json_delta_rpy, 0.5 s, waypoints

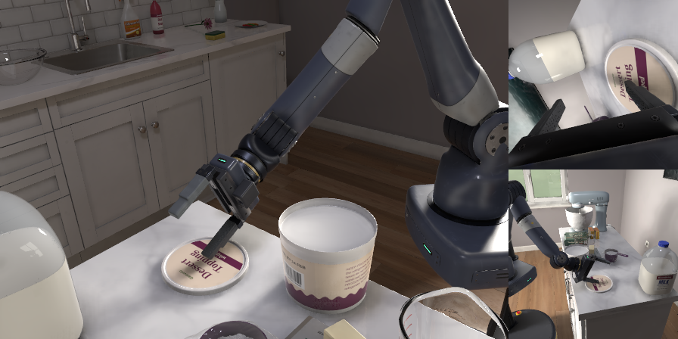R 609 196 73, 63 64 -44, -31 -31 -90, 109. Camera 526 815 487, -2 -89 -45, -100 5 -5

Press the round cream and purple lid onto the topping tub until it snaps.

{"arm": {"position": {"x": -54.5, "y": -54.7, "z": -3.5}, "rotation": {"roll": 0.0, "pitch": 0.1, "yaw": 0.0}, "grip": 1.00}}
